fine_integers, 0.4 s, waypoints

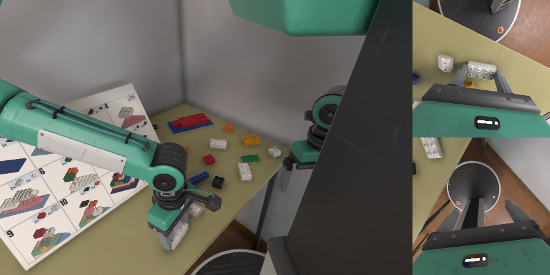R 123 -102 108, 0 0 -100, 0 -100 0, 110. L 91 224 21, 0 1 -100, -81 58 0, 62. Base. Camera -204 190 491, 82 -11 -56, -12 -99 1
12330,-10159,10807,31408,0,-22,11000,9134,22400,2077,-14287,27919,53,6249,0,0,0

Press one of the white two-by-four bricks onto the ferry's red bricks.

12323,-10147,10811,31415,0,-47,11000,12256,21819,10765,-13353,28319,80,4748,-8,-4,-3
